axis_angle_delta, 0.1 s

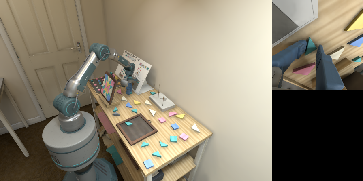R 592 -52 22, -24 -9 -97, -92 -31 26, 35. Base. Camera -342 -813 840, 68 49 -55, 58 -82 -1

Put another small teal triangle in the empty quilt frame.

position: 0.0 -0.1 0.0; rotation: 0.17 0.99 0.00 0.1; gripper: 2.3
base: 0.0 0.0 0.0
